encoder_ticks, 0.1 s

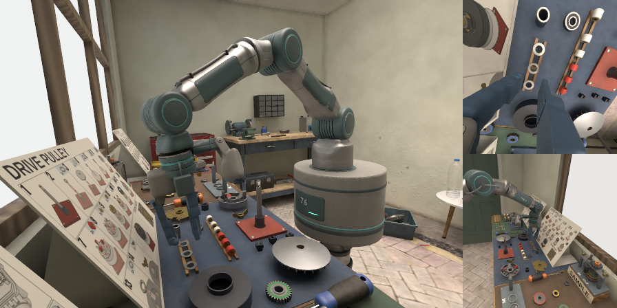R joints -14 53 67 3 66 -71, 673 176 66, -12 1 -99, -99 10 13, 31. Torso joints 181. Base. Camera 789 606 300, -44 -88 -16, -89 46 -5
1884,2651,2813,2077,2803,1242,31,181,0,0,2048

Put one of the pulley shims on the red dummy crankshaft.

1881,2659,2814,2079,2790,1244,31,181,0,0,2048
